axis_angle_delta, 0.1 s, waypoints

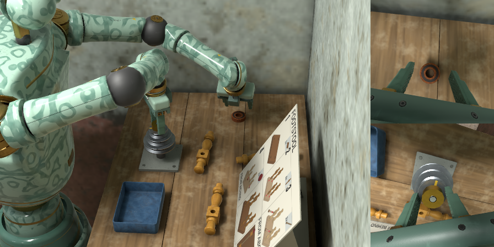R 402 101 893, 0 0 -100, -45 89 1, 47. L 634 312 820, 8 49 -87, 98 -17 -1, 66. Base. Camera 659 -1313 1992, -10 79 -61, 100 8 -5

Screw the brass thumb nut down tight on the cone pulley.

right position: 0.0 0.1 0.0; rotation: 0.00 0.01 1.00 6.9; gripper: 2.5
left position: 0.0 0.0 0.0; rotation: 0.02 -0.25 0.97 0.7
base: 0.0 0.0 0.0
